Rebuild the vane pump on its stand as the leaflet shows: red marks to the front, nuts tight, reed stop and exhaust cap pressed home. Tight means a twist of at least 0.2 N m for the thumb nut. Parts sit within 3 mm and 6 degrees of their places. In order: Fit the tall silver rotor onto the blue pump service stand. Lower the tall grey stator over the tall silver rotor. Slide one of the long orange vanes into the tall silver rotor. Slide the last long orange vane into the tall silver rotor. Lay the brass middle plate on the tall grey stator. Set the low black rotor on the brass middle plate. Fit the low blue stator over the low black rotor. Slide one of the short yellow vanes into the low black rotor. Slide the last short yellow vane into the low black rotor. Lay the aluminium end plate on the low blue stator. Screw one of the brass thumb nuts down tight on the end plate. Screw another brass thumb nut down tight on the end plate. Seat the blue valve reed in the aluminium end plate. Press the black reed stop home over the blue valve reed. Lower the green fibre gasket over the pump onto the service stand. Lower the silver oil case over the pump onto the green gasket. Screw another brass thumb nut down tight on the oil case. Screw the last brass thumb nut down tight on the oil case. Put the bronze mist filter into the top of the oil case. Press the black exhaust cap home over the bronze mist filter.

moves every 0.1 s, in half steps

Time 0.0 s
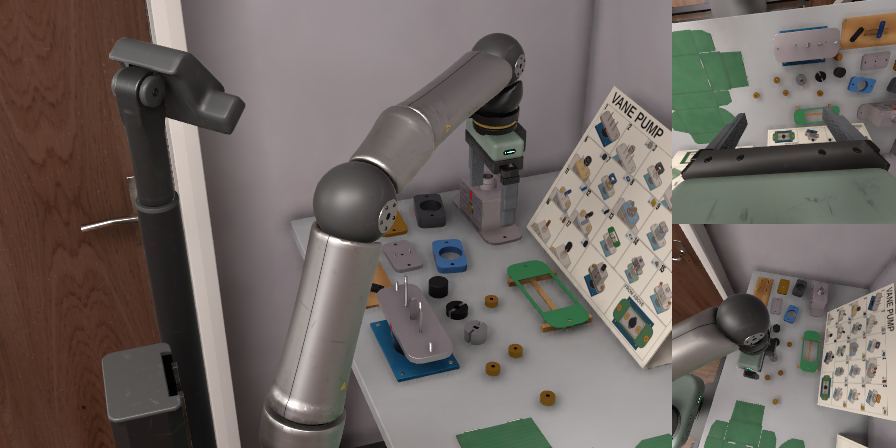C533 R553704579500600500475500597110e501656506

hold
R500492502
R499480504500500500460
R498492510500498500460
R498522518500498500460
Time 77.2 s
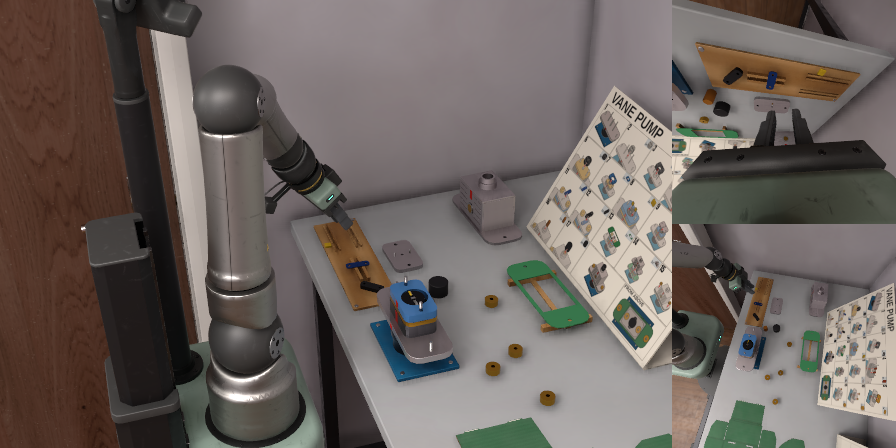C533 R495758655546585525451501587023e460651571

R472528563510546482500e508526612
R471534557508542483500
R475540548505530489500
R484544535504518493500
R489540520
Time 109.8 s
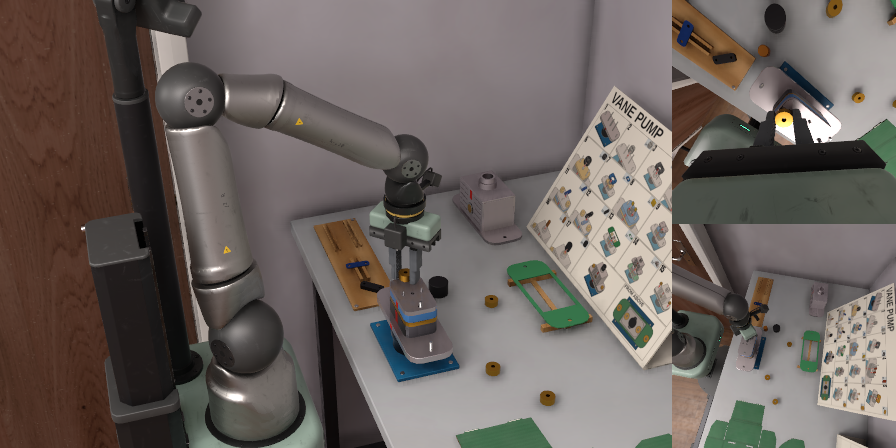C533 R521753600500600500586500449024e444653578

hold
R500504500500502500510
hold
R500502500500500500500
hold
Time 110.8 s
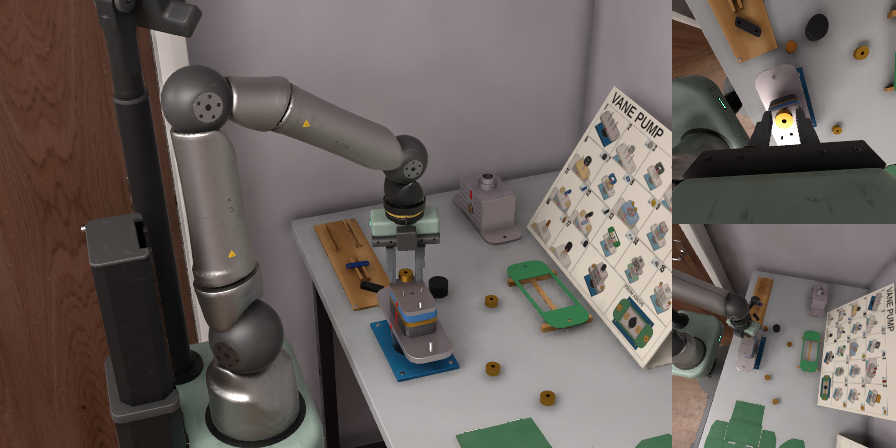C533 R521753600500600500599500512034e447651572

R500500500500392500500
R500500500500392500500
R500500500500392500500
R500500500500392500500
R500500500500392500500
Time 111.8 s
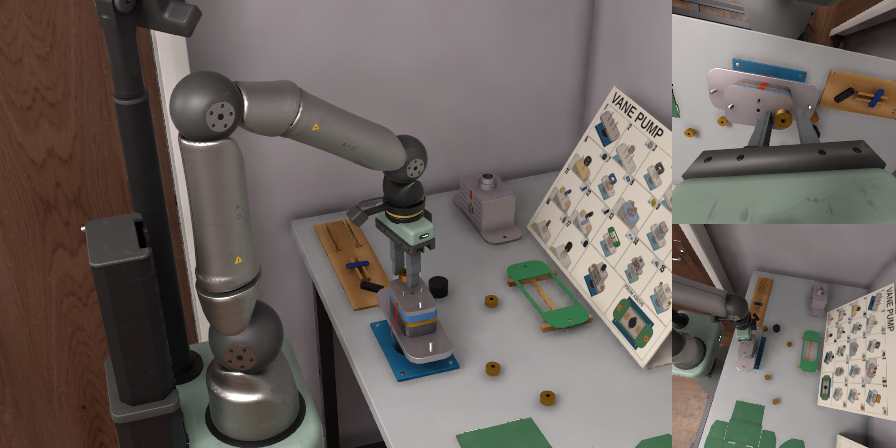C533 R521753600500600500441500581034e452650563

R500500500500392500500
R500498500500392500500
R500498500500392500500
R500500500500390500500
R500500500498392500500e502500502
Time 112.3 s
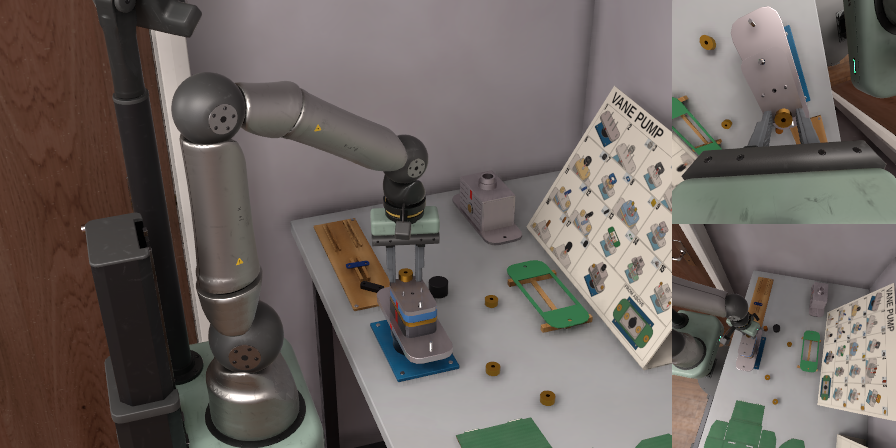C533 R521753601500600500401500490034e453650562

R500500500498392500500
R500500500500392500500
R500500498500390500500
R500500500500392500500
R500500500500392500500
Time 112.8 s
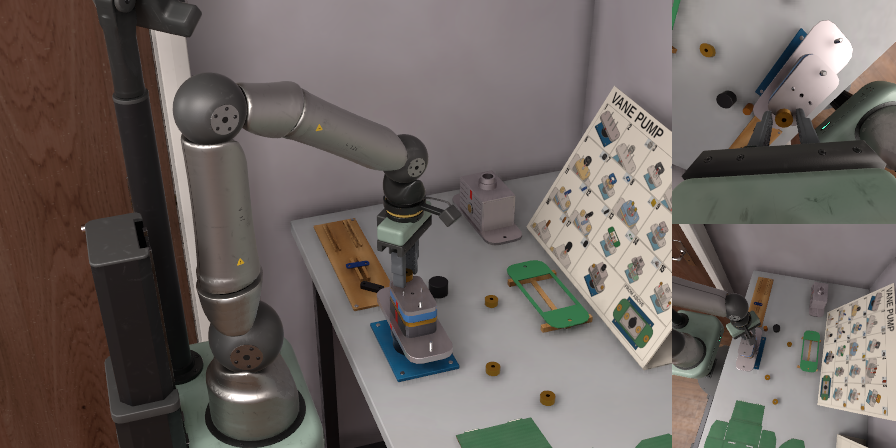C533 R521753600500600500458500409034e453650561

R500500500500390500500
R500500500500398500500
R500500500500438500500
hold
R500500500500498500500
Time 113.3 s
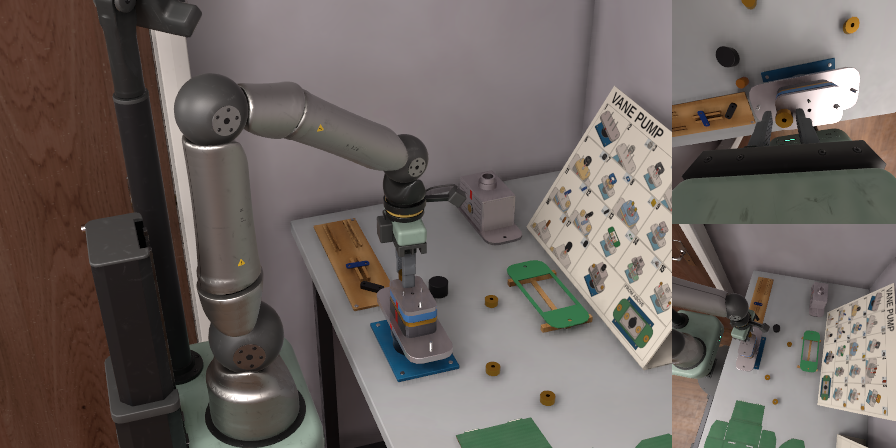C533 R521753600500600500516500401034e454650560

hold
R500500500500500500466
hold
hold
hold
R500500500500526500500
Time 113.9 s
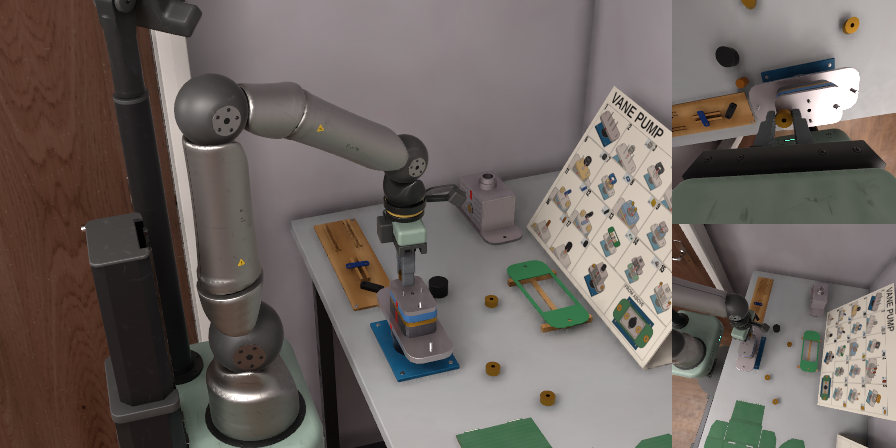C533 R521753600500600500516500401024e454650560

R500500500500570500500
R500500500500598500500
R500500500500606500500
R500500500500608500500
R500500500500610500500
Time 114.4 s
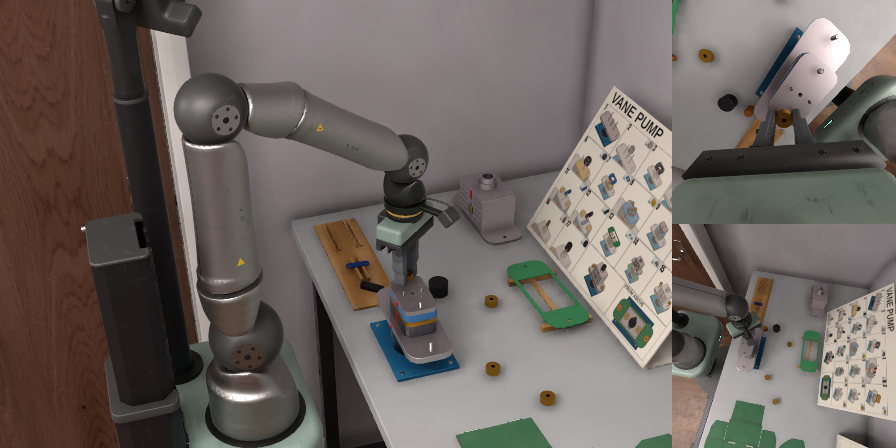C533 R521753600500600500435500424024e453650561

R500500500500610500500e492500508
R500500500500608500500
R500500500500608500500
R500500500500610500500
R500500500500608500500
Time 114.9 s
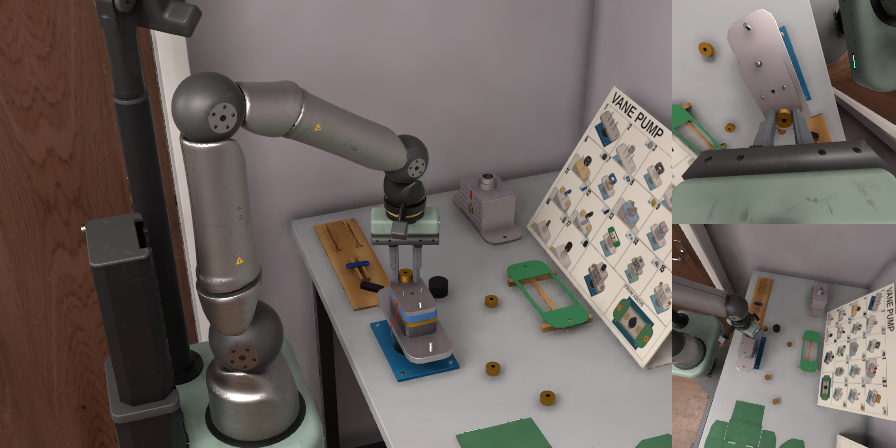C533 R521753600500600500402500518024e452650563

R500500500500608500500
R500500500500608500500
R500500500500608500500
R500500500500610500500
R500500500500610500500e491502512
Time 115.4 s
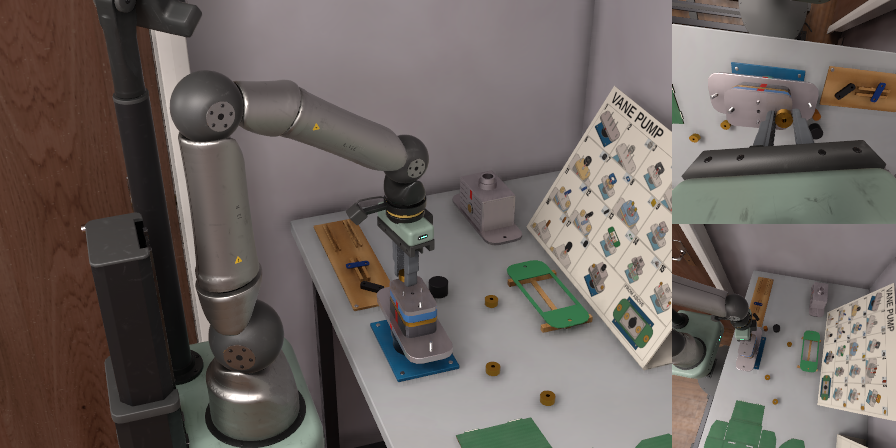C533 R521753600500600500466500594024e452650564

R500500500500608500500
R500500500500608500500
R500500500500608500500
R500500500500608500500
R500500500500610500500
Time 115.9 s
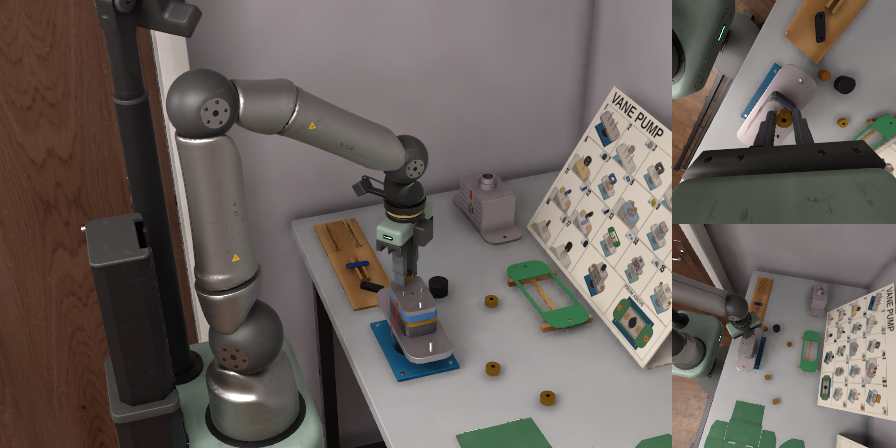C533 R521753600500600500564500577024e450651567

R500500500500608500500e489502520
R500500500500608500500
R500500500500608500500
R500500500500608500500
R500500500500610500500
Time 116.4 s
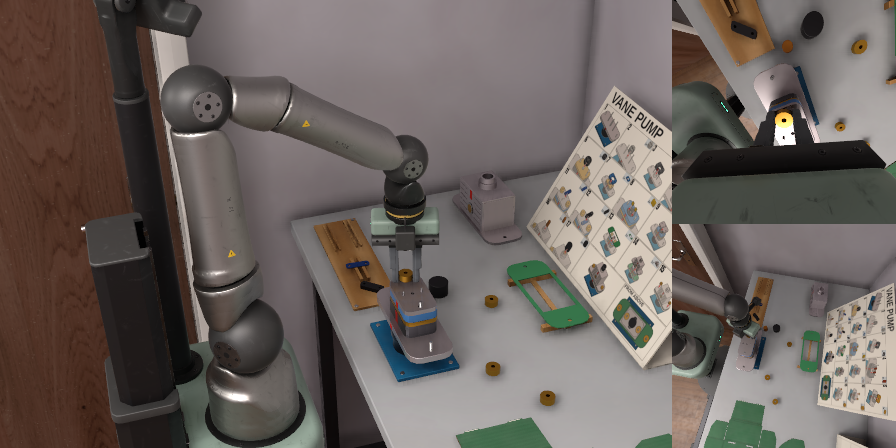C533 R521753600500600500599500484024e447651572

R500500500500584500500
R500500500500538500500e489506520
R500500500500510500500
hold
hold
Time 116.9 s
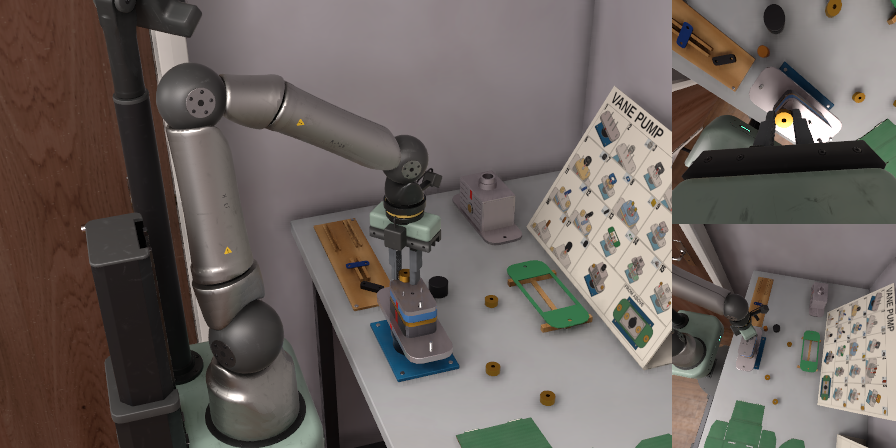C533 R521753600500600500585500448024e445653577

R500500500500500500510
hold
hold
hold
R500500500500474500500
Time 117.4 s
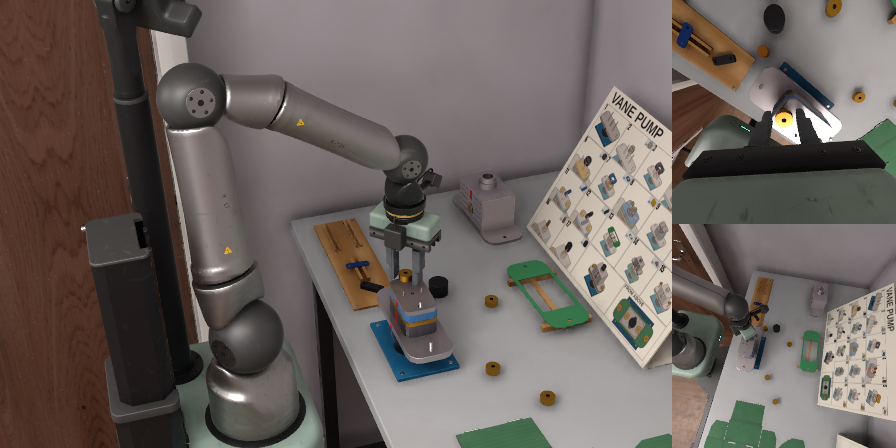C533 R521753600500600500587500450034e445653577

R500500500500430500500
R500500500500400500500
R500500500500392500500
R500500500500392500500
R500500500500392500500
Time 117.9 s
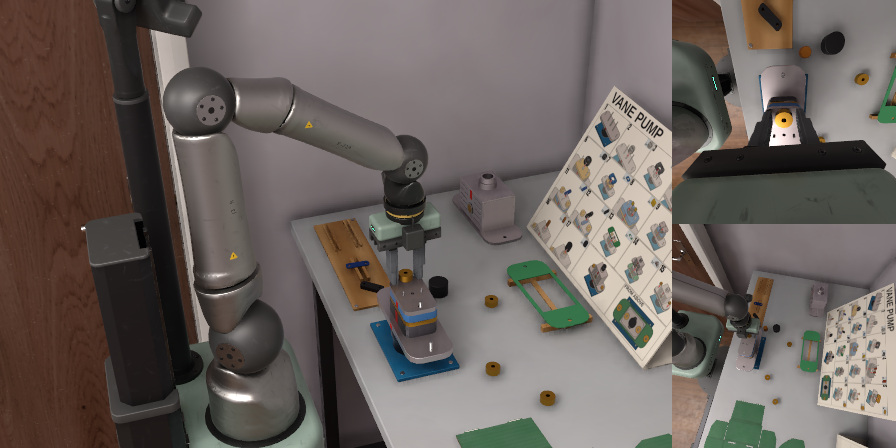C533 R521753600500600500591500541034e448651569

R500500500500392500500
R500500500500392500500
R500500500500392500500
R500500500498392500500
R500500500498392500500
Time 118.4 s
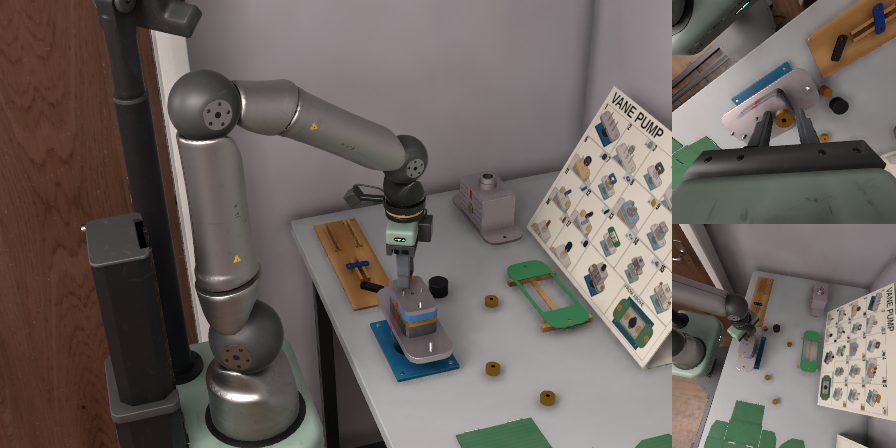C533 R521753600500600500510500599034e451650565

R500498500500392500500
R500498500500392500500
R500500500500392500500
R500502500500392500500
R500500500500390500500
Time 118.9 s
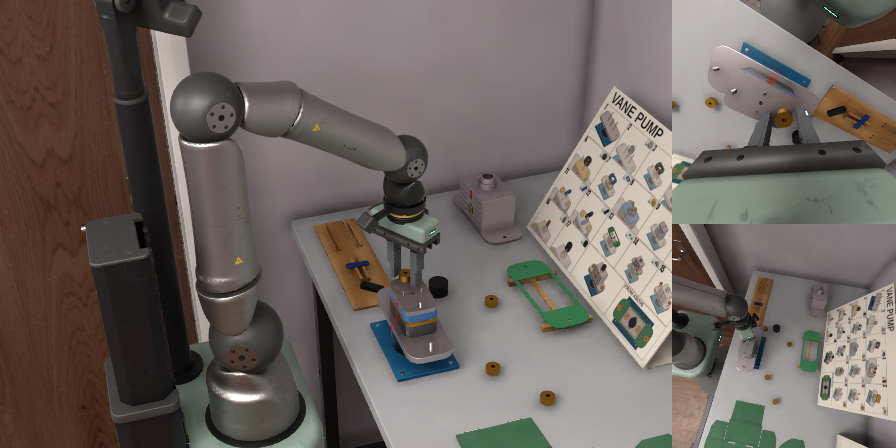C533 R521753600500600500419500559034e452650563

R500500500500390500500
R500500500498392500500
R500500500498392500500e500500502
R500500500500392500500
R500500500500392500500
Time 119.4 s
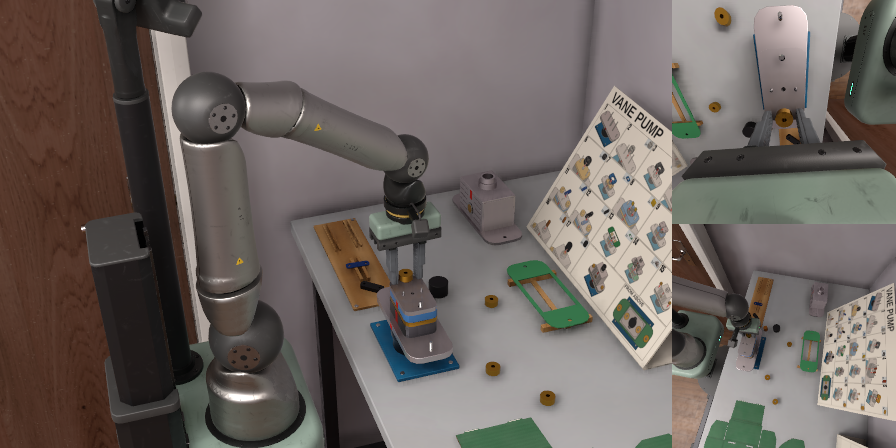C533 R521753600500600500408500460034e453650562

R500500500500392500500
R500500500500392500500
R500500500500390500500
R500500500500392500500
R500500500500392500500
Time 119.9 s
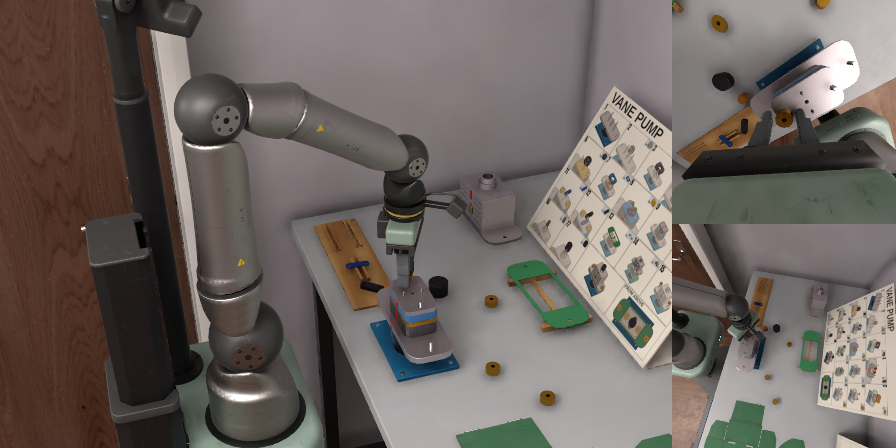C533 R521753600500600500488500401034e453650561

R500500500500416500500
R500500500500460500500
hold
hold
R500500500500500500466
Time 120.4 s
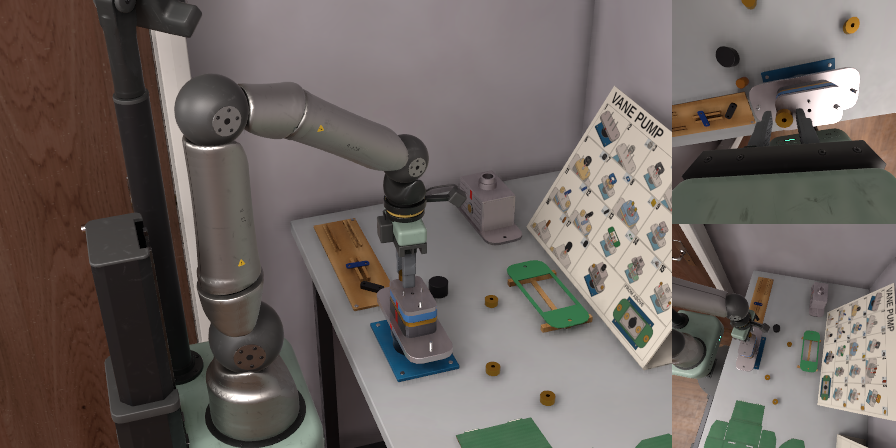C533 R521753600500600500516500401033e454650560

hold
hold
hold
R500500500500508500500
R500500500500548500500
R500500500500588500500
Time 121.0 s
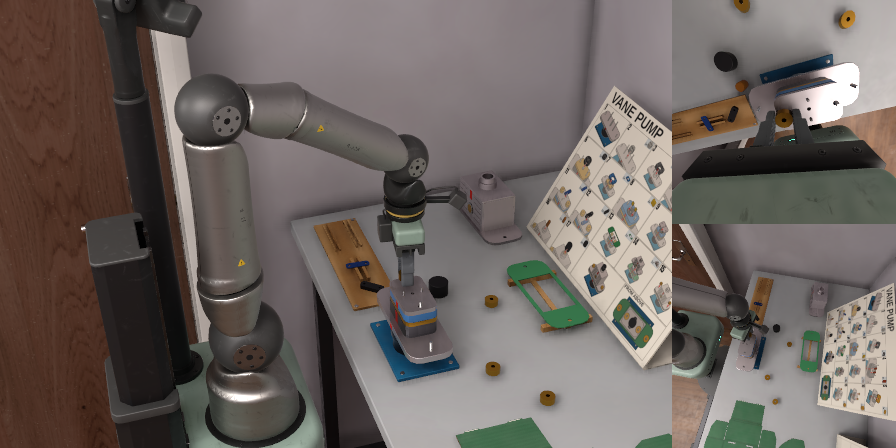C533 R521753600500600500501500400024e454650560

R500500500500604500500
R500500502500608500500
R500500502500610500500
R500500502500608500500
R500500502500608500500e492500510
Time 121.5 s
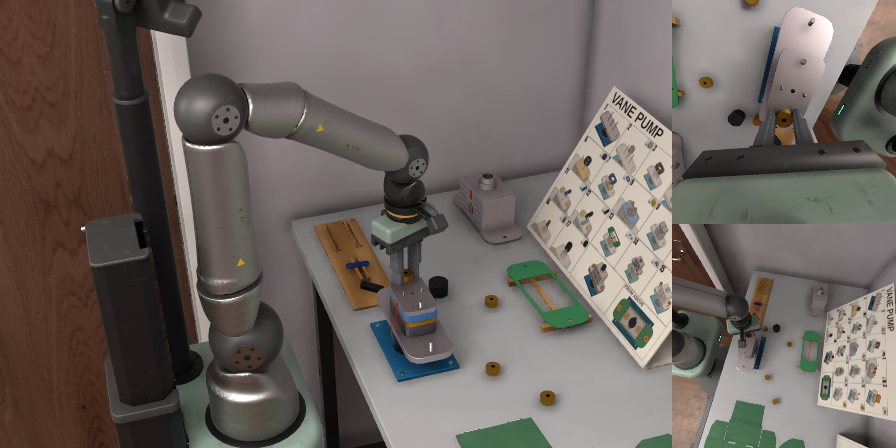C533 R521753600500600500415500447024e453650561

R500500502500608500500
R500500502500608500500
R500500502500610500500
R500500502500610500500
R500500502500608500500
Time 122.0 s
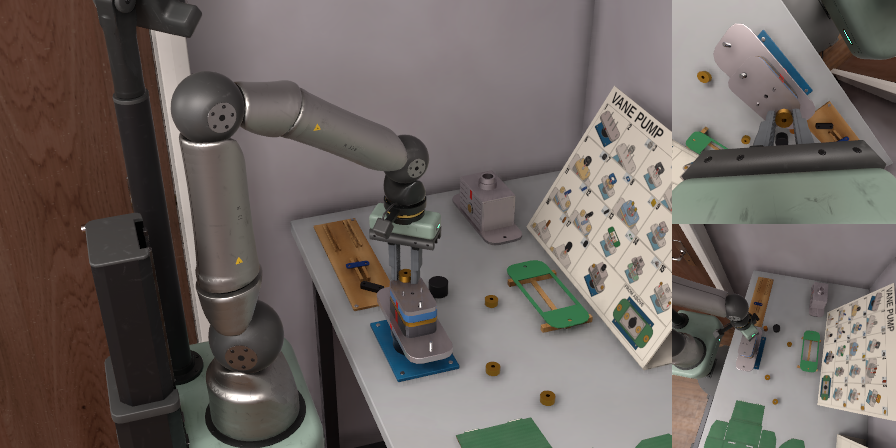C533 R521753600500600500412500547024e452650563

R500500502500608500500
R500500500500608500500
R500500500500608500500
R500500500500608500500
R500500500500610500500
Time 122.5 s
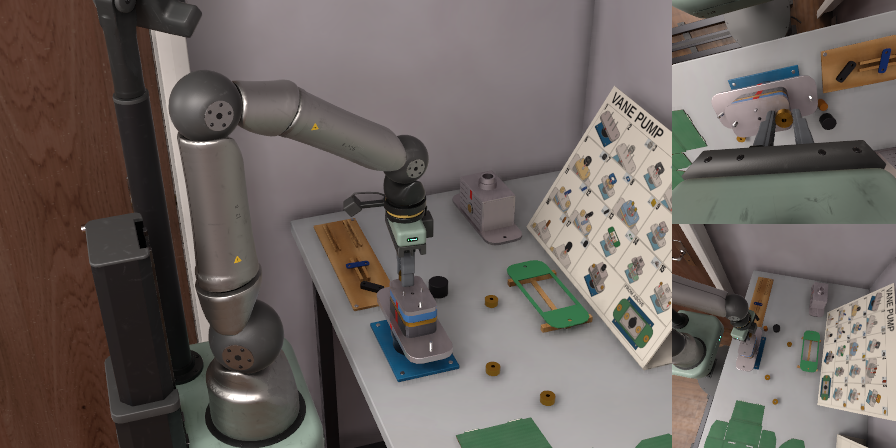C533 R521753600500600500496500600024e451650564

R500500500500610500500e493502515
R500500500500608500500
R500500500500608500500
R500500500500608500500
R500500500500608500500
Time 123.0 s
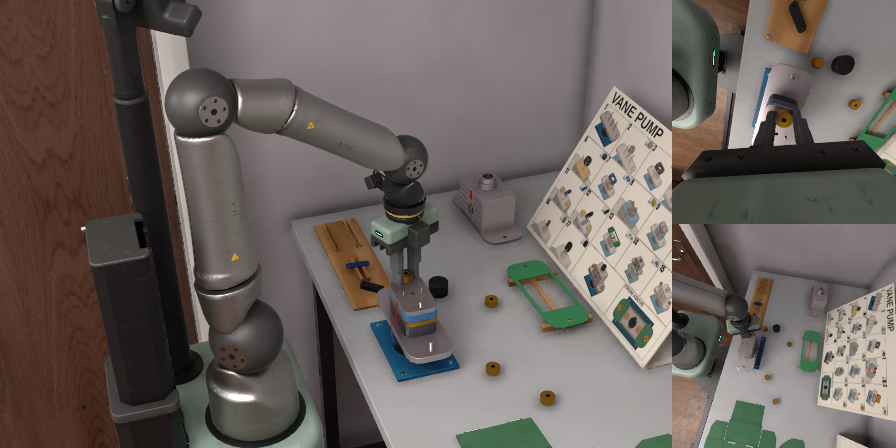C533 R521753600500600500584500554024e449651568

R500500500500608500500
R500500500500608500500e486504526
R500500500500610500500
R500500500500602500500
R500500500500562500500
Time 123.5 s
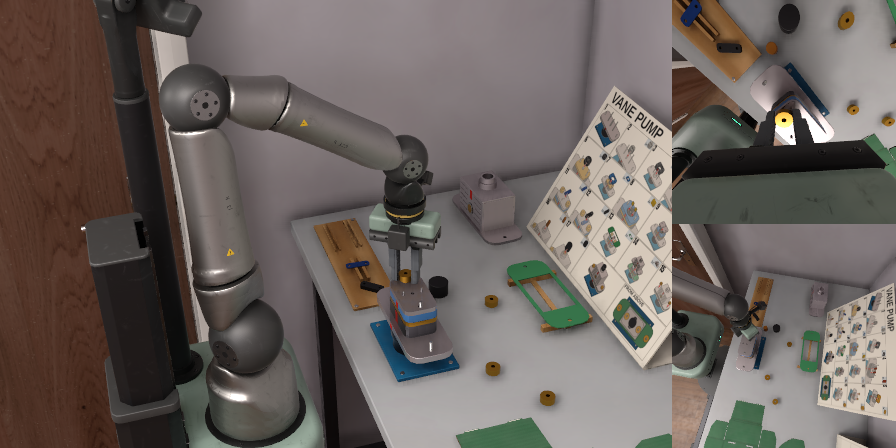C533 R521753600500600500590500456024e446652574

hold
R500500500500502500500
hold
R500500500500500500510
hold
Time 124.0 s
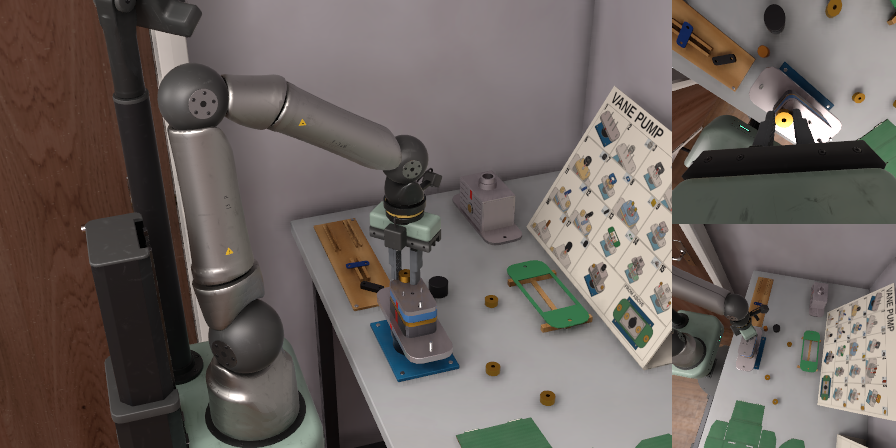C533 R521753600500600500585500448034e446652575

hold
hold
R500500500500492500500
R500498500500454500500
R500498500500412500500
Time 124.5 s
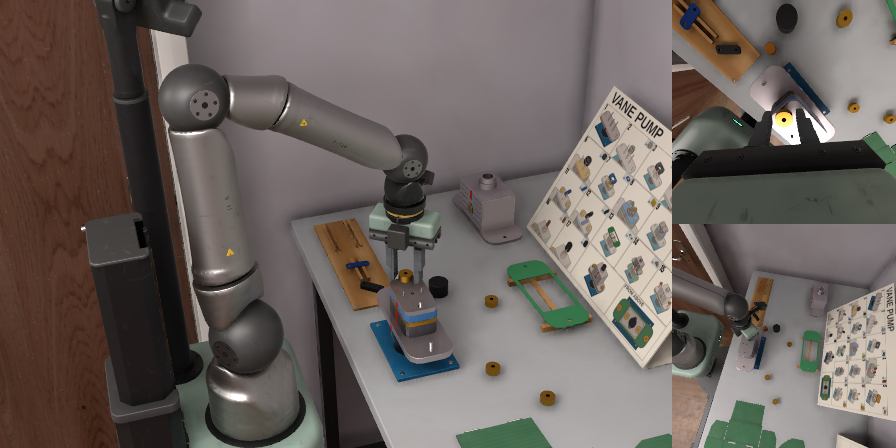C533 R521753600500600500595500470034e446652573

R500500500500394500500
R500502500500392500500
R500500500500392500500
R500500500500392500500
R500500500500392500500
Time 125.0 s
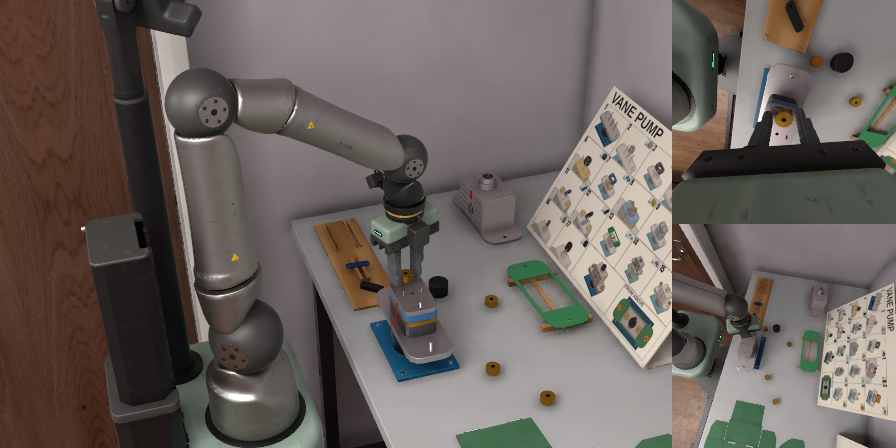C533 R521753600500600500574500567034e449650567

R500500500500392500500
R500500500498392500500
R500500500498392500500
R500500500500392500500
R500500500500392500500
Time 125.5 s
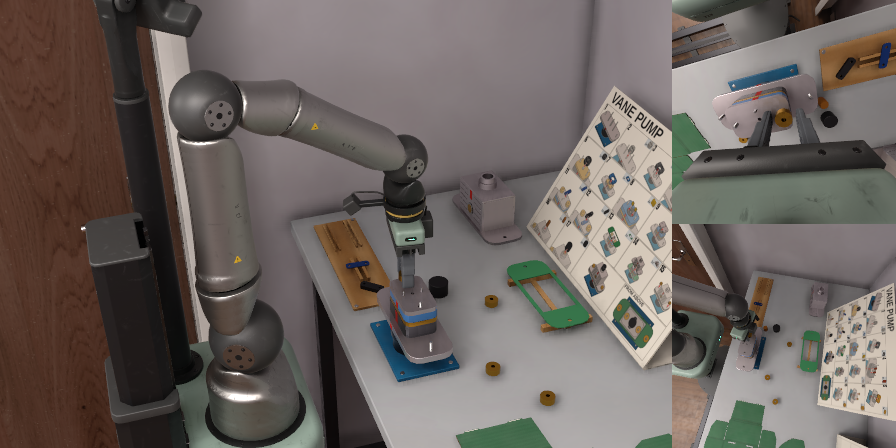C533 R521753600500600500479500598034e451650564

R500500500500392500500
R500500500500392500500e502500500
R500500500500390500500
R500500500498390500500
R500500500498392500500
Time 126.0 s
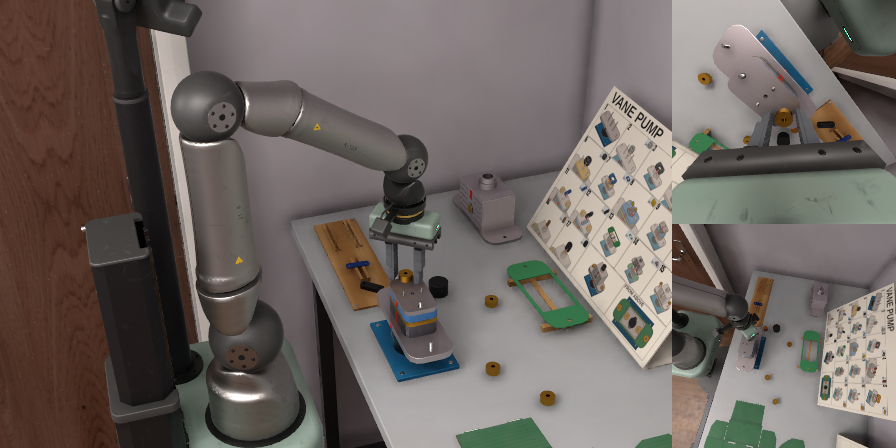C533 R521753600500600500405500531034e452650563

R500500500500392500500
R500500500500392500500
R500500500500392500500
R500498500500392500500
R500498500500392500500
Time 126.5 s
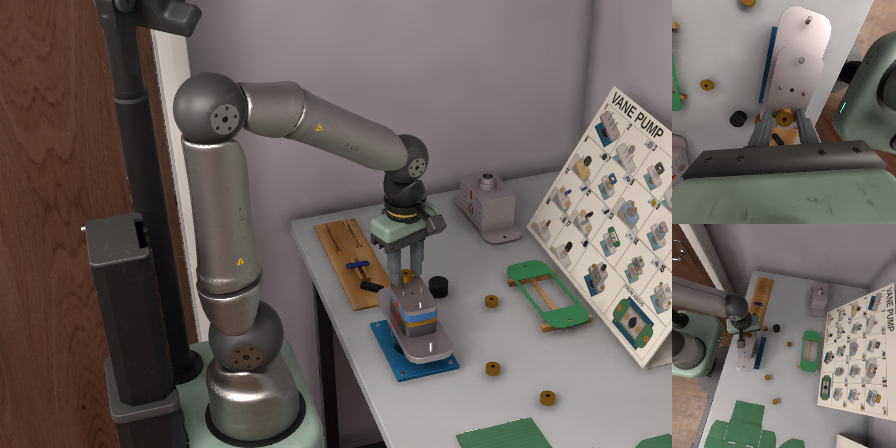C533 R521753600500600500425500434034e453650561

R500500500500390500500
R500500500500392500500
R500500500500392500500
R500500500500398500500
R500500500500438500500
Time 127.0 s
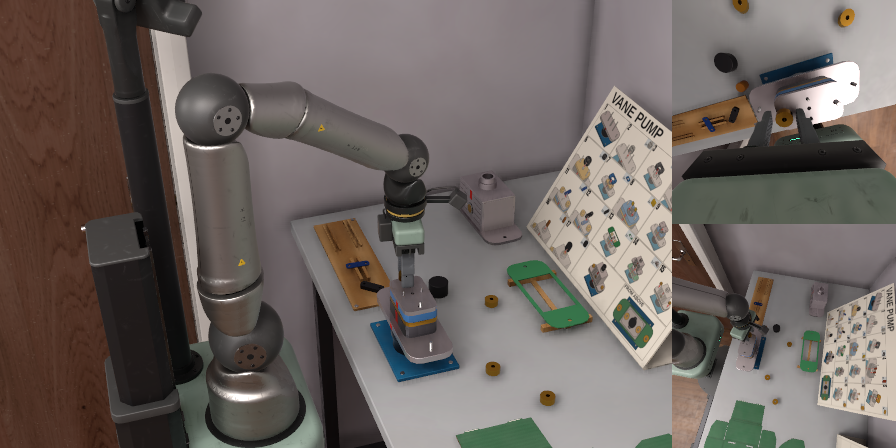C533 R521753600500600500513500401034e454650560

R500500500500480498500
hold
R500500500500500500500
R500500500500500500466
hold
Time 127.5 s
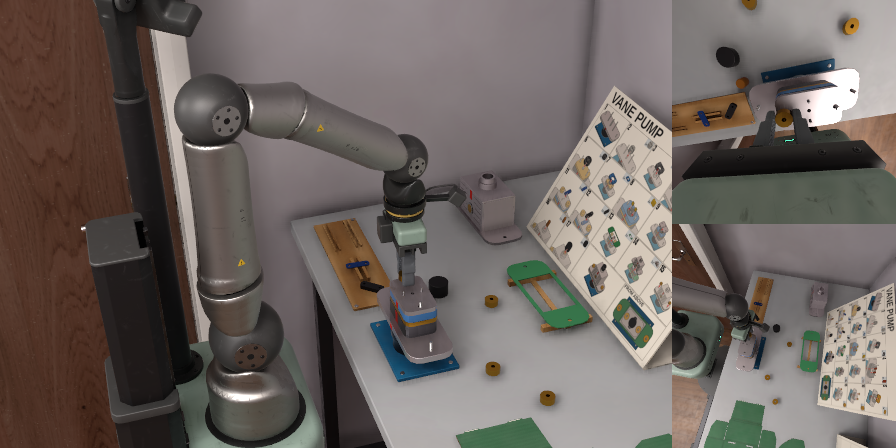C533 R522753600500600500516500401024e454650560

hold
hold
R498500500500508500500
R498500500500546500500
R498500500500588500500
R498500500500606500500
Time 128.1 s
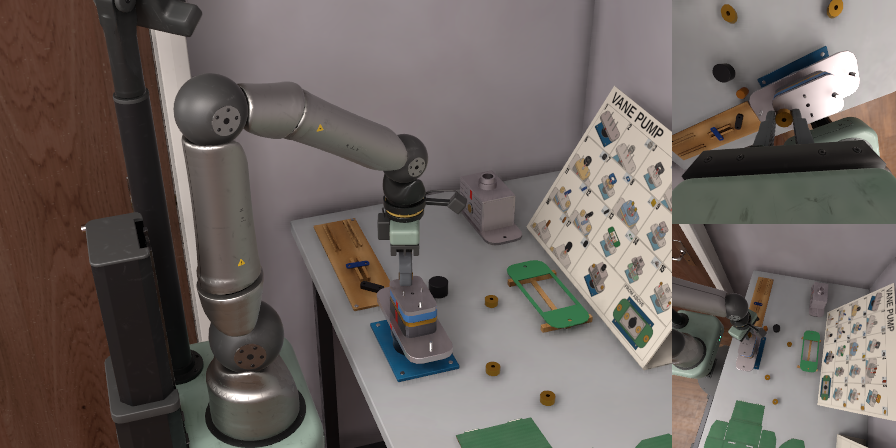C533 R522753600500600500482500402024e453650560

R498500502502610500500
R500500502502610500500e494502509
R500500502502610500500
R500500502502610500500
R500500502502608500500
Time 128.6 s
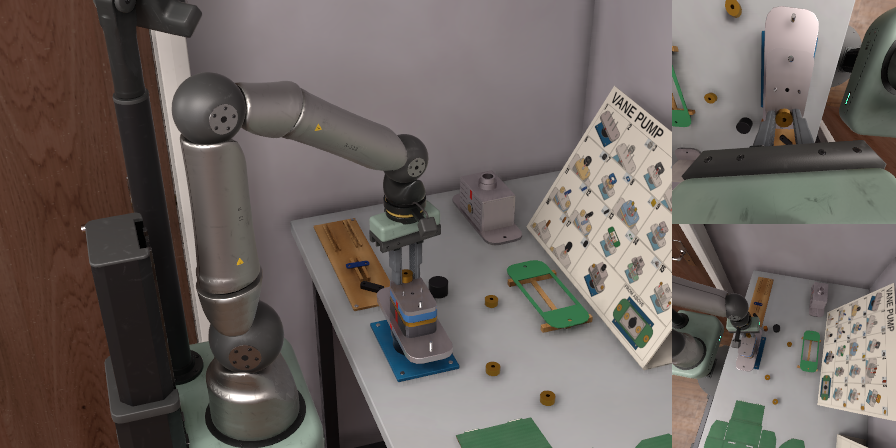C533 R521753600500600500406500466024e453650562

R500500502500610500500
R500500502500608500500
R500500502500608500500
R500500502500610500500
R500500502500608498500
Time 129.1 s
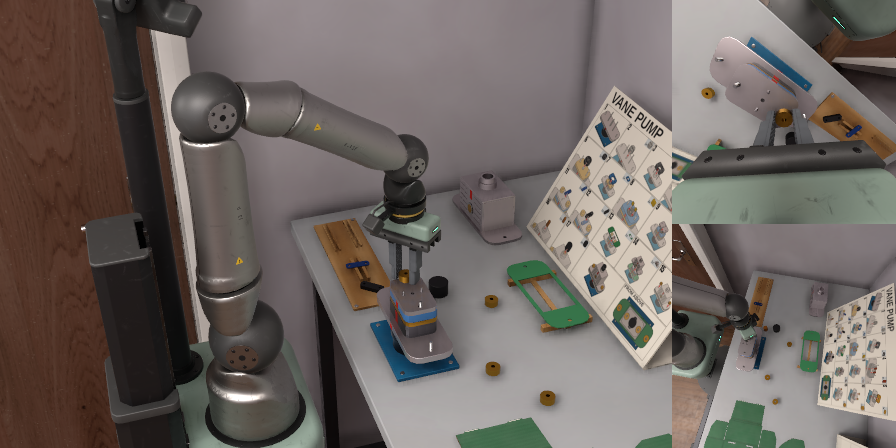C533 R521753600500600500424500565024e452650563

R500500502500608498500
R500500502500610500500e493500513
R500500500500608500500
R500500500500608500500
R500500500500608500500
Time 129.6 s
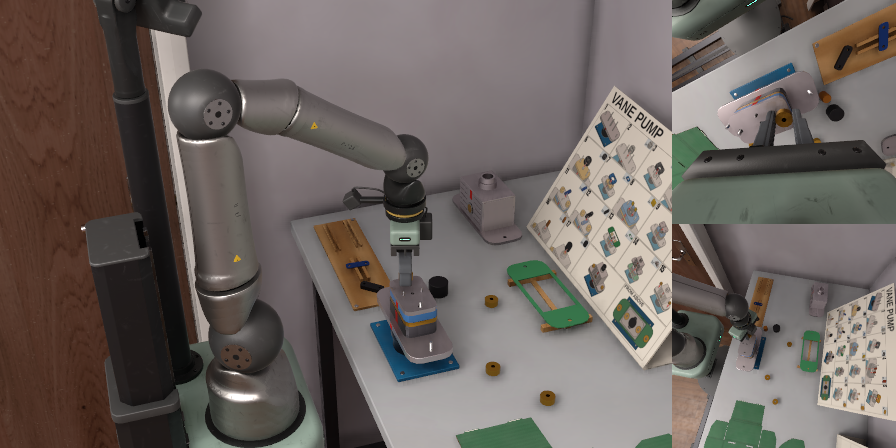C533 R521753600500600500517500599024e451650565

R500500500500608500500
R500500500500610500500
R500500500500610498500
R500500500500608498500e488504520
R500500500500608500500
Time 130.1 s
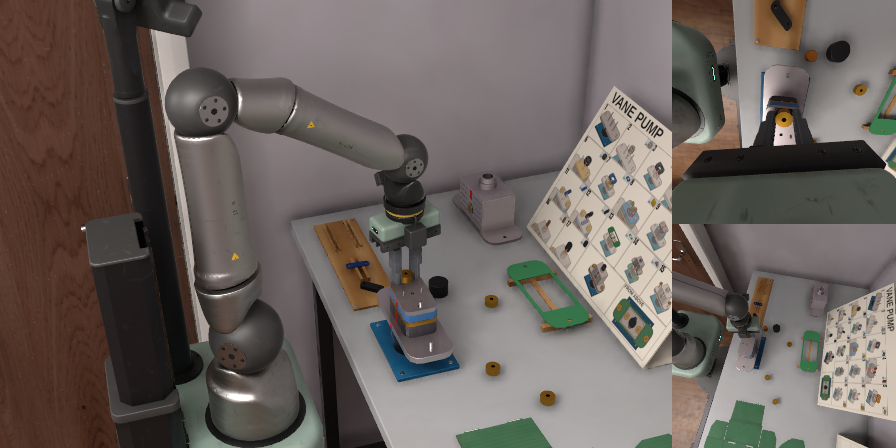C533 R521753600500600500594500535024e449651568

R500500500500608500500
R500500500500608500500
R500500500500602500500e483508531
R500500500500562500500
R500500500500520500500
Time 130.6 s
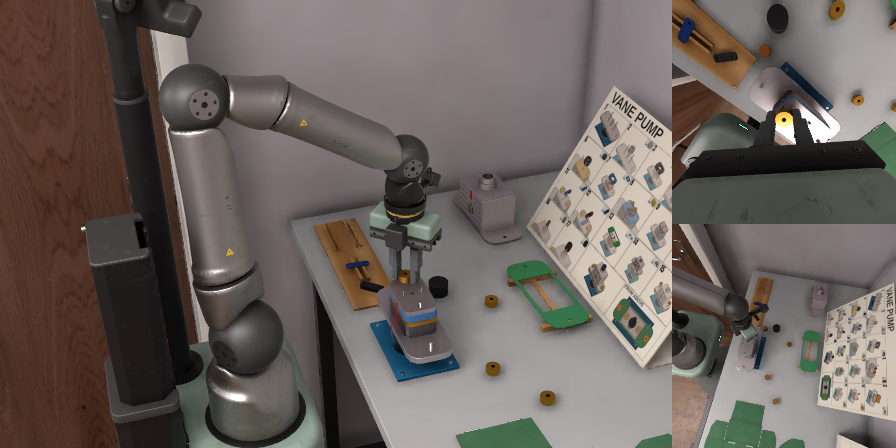C533 R521753600500600500586500449024e446652574

hold
hold
R500500500500500500510
hold
hold
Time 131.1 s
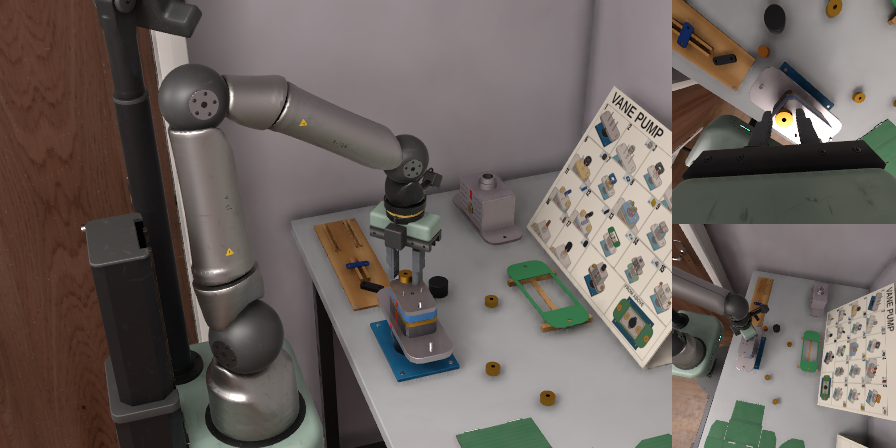C533 R521753600500600500585500448034e446652575

hold
R500500500500474500500
R500500500500430500500
R500500500500402500500
R500500500500394500500
